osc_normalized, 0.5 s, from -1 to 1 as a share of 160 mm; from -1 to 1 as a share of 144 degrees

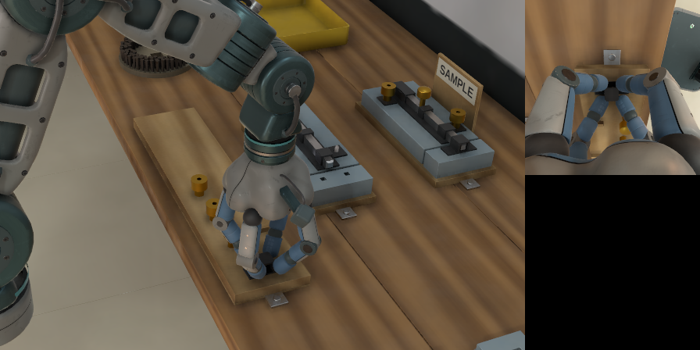R 497 0 21, 0 0 -100, -85 52 0, 23, tips 0 -22 155, 20 0 156, 0 20 155, -22 0 155. Base. Camera 335 -836 730, 15 81 -57, 99 -16 3

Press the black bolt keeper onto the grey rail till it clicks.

[0.052, 0.068, 0.258, 0.000, 0.000, 0.000, 0.90, 0.000, 0.000, 0.000, 0.003, 0.000, 0.006, 0.000, 0.005, 0.008, 0.000, 0.000, 0.000, 0.000, 0.000, 0.000]
